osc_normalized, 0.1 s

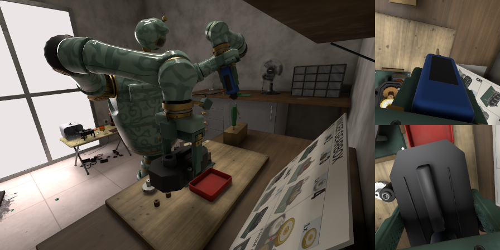R 580 -191 173, -2 -1 -100, 98 21 -2, 83. L 432 179 320, 30 6 -95, 93 19 30, 42. Base. Camera 893 -402 390, -76 57 -31, 62 79 -6

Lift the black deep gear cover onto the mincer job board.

[0.035, -0.040, -0.127, 0.000, 0.000, 0.000, -0.33, 0.000, 0.000, 0.000, 0.000, 0.000, 0.000, 0.42, 0.000, 0.000, 0.000]
